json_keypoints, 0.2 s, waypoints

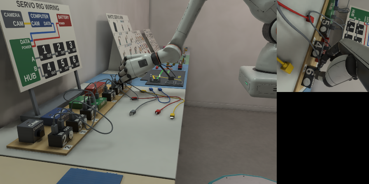R 755 9 64, 71 -49 -50, 56 83 -1, 0, tips 31 49 177, 31 82 176, 8 53 98, -14 52 85, -30 52 79. Base. Camera 407 1161 344, 22 -94 -28, -97 -23 1
{"arm": {"points": [669.3, 68.3, 124.0, 749.2, 0.9, 64.3, 760.5, 17.4, 64.1], "thumb": [30.7, 49.1, 176.6], "index": [31.2, 81.9, 176.5], "middle": [7.9, 52.5, 97.7], "ring": [-13.9, 52.2, 85.1], "little": [-30.0, 52.2, 79.4]}, "base": [0.0, 0.0, 0.000]}

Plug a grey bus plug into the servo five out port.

{"arm": {"points": [669.1, 67.4, 118.5, 749.1, 0.3, 58.5, 760.3, 16.8, 58.3], "thumb": [34.1, 57.1, 174.4], "index": [30.6, 77.5, 175.1], "ring": [-14.0, 51.5, 85.7], "little": [-29.1, 52.3, 79.4]}, "base": [0.1, -0.1, 0.000]}
